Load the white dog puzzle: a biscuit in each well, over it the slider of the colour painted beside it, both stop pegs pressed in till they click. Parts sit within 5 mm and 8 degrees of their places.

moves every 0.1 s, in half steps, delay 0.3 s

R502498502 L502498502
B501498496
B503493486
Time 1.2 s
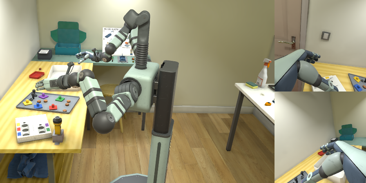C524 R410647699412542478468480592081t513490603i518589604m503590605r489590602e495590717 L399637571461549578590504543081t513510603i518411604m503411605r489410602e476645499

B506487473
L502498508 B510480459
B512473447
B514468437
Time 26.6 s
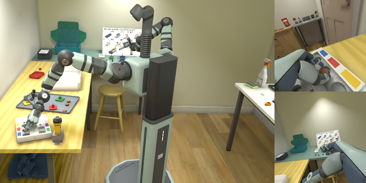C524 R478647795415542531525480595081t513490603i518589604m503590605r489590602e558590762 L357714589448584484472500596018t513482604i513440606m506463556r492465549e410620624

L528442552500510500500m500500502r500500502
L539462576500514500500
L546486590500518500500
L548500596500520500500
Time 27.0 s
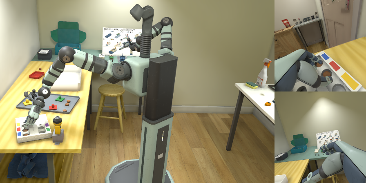C524 R478646795415542531525480595081t513490603i518589604m503590605r489590602e558590762 L358707591448584485473500596028t513489604i513433606m506464561r492466554e412614624

L549504594500522500500
L549504594500522500500
L549502594502524500500
L549502592502524500500
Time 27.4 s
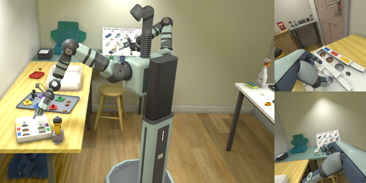C524 R478647795415542531525480595081t513490603i518589604m503590605r489590602e558590762 L367702609446584491485500599028t513489604i513433606m506464562r492466555e415606631

L549502592500526500500e504500567
L549504594500526498500
L547504594500524498500
L547502594500522500500
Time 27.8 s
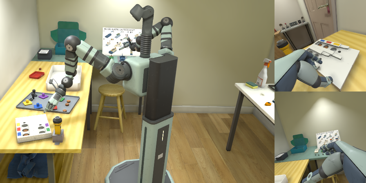C524 R478647795415542531525480595081t513490603i518589604m503590605r489590602e558590762 L377703630445583501502500600028t513489604i513433606m506464562r492466555e415605643

L547502594500522500500
L549502594500522500500
L545504592500518500500
L540506580502514500500
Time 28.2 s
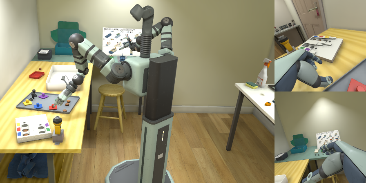C524 R478647795415542531525480595081t513490603i518589604m503590605r489590602e558590762 L387704650446584510520501598028t513489604i513433606m506464562r492466555e418605660

L533510566502510499500
L524514545500506498500e533508549
L516516529
L507510512
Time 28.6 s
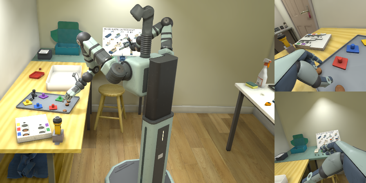C524 R478647795415542531525480595081t513490603i518589604m503590605r489590602e558590762 L396705670448583518533501594028t513489604i513433606m506464562r492466555e426607677

L501504502
hold
hold
hold
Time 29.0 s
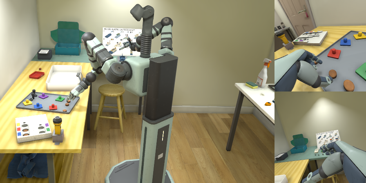C524 R479647795415542531525480595081t513490603i518589604m503590605r489590602e558590762 L400708677449584519536500593028t513489604i513433606m506464562r492466555e431608685

hold
hold
L499500498
hold
hold
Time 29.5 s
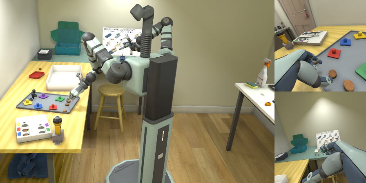C524 R478647795415542531525480595081t513490603i518589604m503590605r489590602e558590762 L400708677449584519536500593028t513489604i513433606m506464562r492466555e431609685

hold
L491516502t500496500i500504500
L480532505501502502500t500495500i500505500
L478542507t500495500i500505500
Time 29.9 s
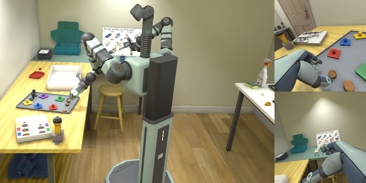C524 R478647795415542531525480595081t513490603i518589604m503590605r489590602e558590762 L399708677449584519536500593028t513489604i513433606m506464562r492466555e430609685

L483542504t500496500i500506500
L491532502t500496500i500506500
L498522500t499496500i500506500
L500510498t499496500i500507500
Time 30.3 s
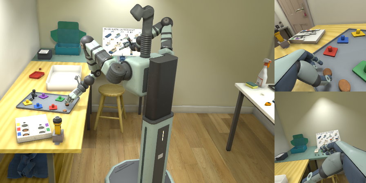C524 R478647795415542531525480595081t513490603i518589604m503590605r489590602e558590762 L396715678449583520536500593021t513484604i513438606m506464562r492466555e428614687

Lt499496500i500506500
Lt500498500i500503500
Lt501496499i501506498
Lt501491498i502510497m500500498r500500498
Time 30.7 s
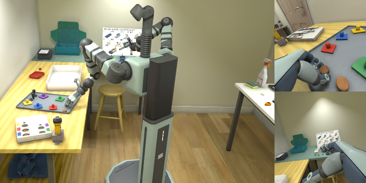C524 R478647795415542531525480595081t513490603i518589604m503590605r489590602e558590762 L395719679448583520536500593013t512481605i513445606m506464562r492466555e427619688

Lt501488497i502512496m500500497
Lr500500497
L502496499t501487497i502512496m500500497
L500478498r500500498
L499454496500498500500m500500497r500500498
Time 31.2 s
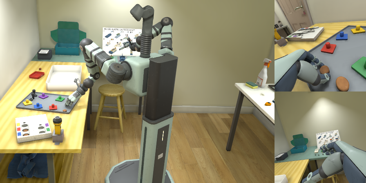C524 R478647795415542531525480595081t513490603i518589604m503590605r489590602e558590762 L395719679449583520536500593012t513480604i513447606m506464560r492466554e427619688

L491434479500494500500
L479428458500490500500m500500497r500500498
L466450430500484500500
L454476410500478498500m500500498r500499498
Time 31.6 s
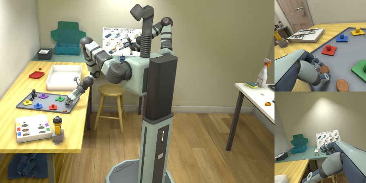C524 R478647795415542531525480595081t513490603i518589604m503590605r489590602e558590762 L394713678448583519535500594012t513480604i514447605m506463557r492466551e428611684

L448494403500476500500
L446498402500474500500
L448500401500474500500m500499499r500499499e465506425
L450498403500472500500e469508426
